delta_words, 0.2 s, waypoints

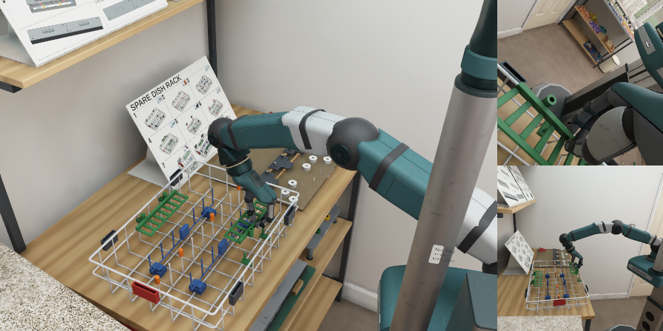R 22 849 946, -12 99 -7, 86 7 -51, 3, tips 15 37 124, 23 55 125, 6 55 125. Base. Camera 998, 0 58 81, 100 0 0

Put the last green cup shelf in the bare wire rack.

R right 0 tipaway 0 close 2t501512496i499494498m500495498 B500500501
